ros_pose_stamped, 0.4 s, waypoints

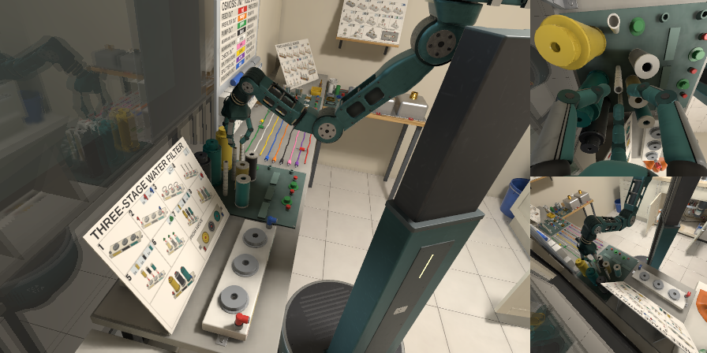R 388 416 170, 0 0 -100, -90 -44 0, 31, tips 0 -24 153, 20 12 153, -21 12 153. Base. Camera -564 664 697, 77 -30 -56, -31 -95 9
pose: {position: {x: 0.3876, y: 0.4164, z: 0.1699}, orientation: {x: 0.848, y: -0.530, z: 0.001, w: 0.002}}
gripper: {position: 0.0307}
thumb: {thumb_x: 0.0000, thumb_y: -0.0236, thumb_z: 0.1527}
index: {index_x: 0.0201, index_y: 0.0116, index_z: 0.1525}
middle: {middle_x: -0.0208, middle_y: 0.0120, middle_z: 0.1525}
base: {forward: 0.0000, left: 0.0000, turn_left: 0.000}

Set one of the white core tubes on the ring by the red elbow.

pose: {position: {x: 0.3869, y: 0.4175, z: 0.1341}, orientation: {x: 0.848, y: -0.530, z: 0.000, w: -0.001}}
thumb: {thumb_x: 0.0000, thumb_y: -0.0237, thumb_z: 0.1528}
index: {index_x: 0.0199, index_y: 0.0115, index_z: 0.1521}
middle: {middle_x: -0.0203, middle_y: 0.0115, middle_z: 0.1521}
base: {forward: 0.0003, left: 0.0000, turn_left: 0.000}
